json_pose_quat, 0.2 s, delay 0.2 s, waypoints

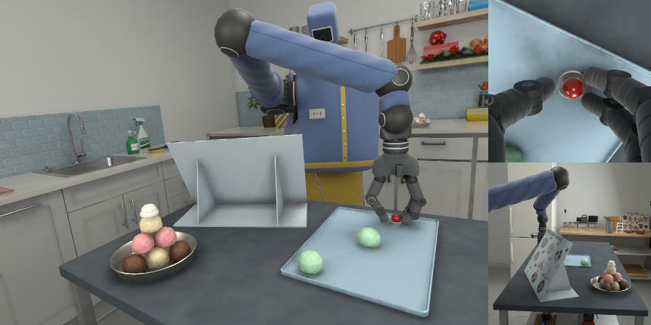R 605 148 29, -1 0 -100, 0 100 0, 28, tips 0 -26 177, 15 24 178, -15 24 178. Camera 1425 -34 371, -94 -26 -20, -25 96 -9
{"arm": {"position": [0.605, 0.148, 0.029], "rotation": [0.005, 0.001, -1.000, -0.001], "gripper": 0.028, "thumb": [0.000, -0.026, 0.177], "index": [0.015, 0.024, 0.178], "middle": [-0.015, 0.024, 0.178]}}

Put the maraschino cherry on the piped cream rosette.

{"arm": {"position": [0.605, 0.149, 0.029], "rotation": [0.000, 0.005, -1.000, -0.003], "gripper": 0.004, "thumb": [0.000, -0.023, 0.177], "index": [0.015, 0.020, 0.179], "middle": [-0.015, 0.014, 0.178]}}
